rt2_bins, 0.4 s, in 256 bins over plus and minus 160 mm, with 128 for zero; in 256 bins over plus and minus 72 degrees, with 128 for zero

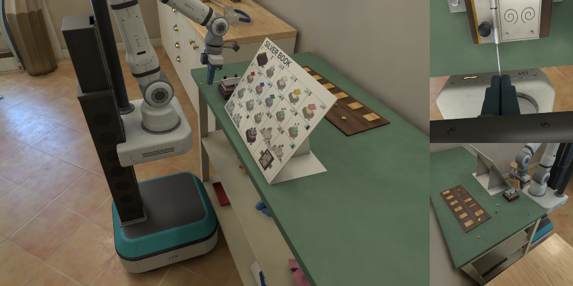R 278 15 914, -14 -1 -99, 0 -100 1, 1. Base. Camera -38 -1033 1506, 23 73 -64, 95 -31 -1

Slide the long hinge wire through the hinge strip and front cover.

0 132 128 130 128 128 128 255 128 128 128
